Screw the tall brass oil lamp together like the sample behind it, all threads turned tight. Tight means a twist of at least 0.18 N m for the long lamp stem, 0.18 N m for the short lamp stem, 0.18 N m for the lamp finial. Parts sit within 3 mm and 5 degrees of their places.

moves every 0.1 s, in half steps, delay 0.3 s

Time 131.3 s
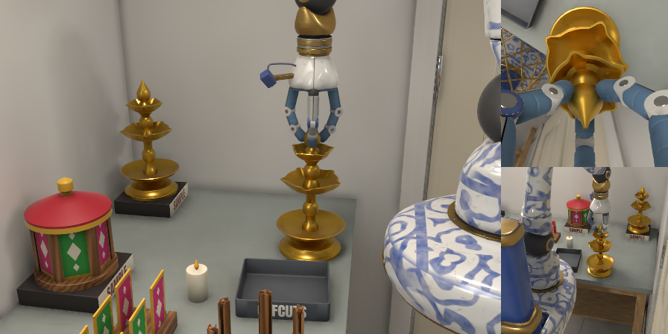C521 R526586495500600500521500598023t500482646i517510646m483510646e576477452

R503498501501610502500
R503498501500610500500
R500498500500612500500
R502498499500612500500
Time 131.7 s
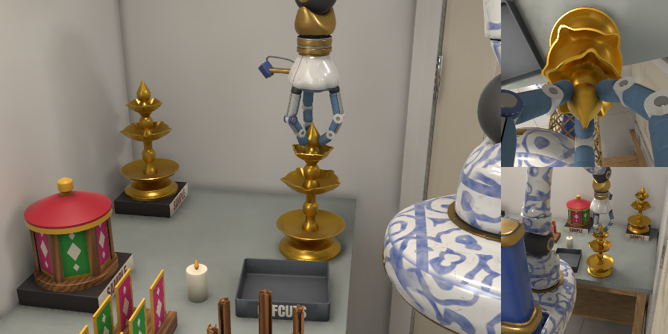C521 R525586495500600500587500549023t500481646i517510646m483510646e575477451

R502498499500602500500
R502498499500564500500
hold
hold
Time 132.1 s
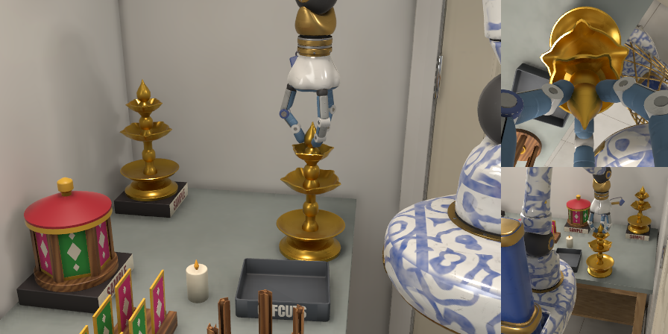C521 R525586496500600500597500476023t500481646i517510646m483510646e575477451

hold
Rt500513494i484491492m516489491
R500498500500496500500t500501500i499500500m501500500
R500498500500492500500t500499500i501500500m499500500
R500500500500484500500t500499500i501501500m499501500
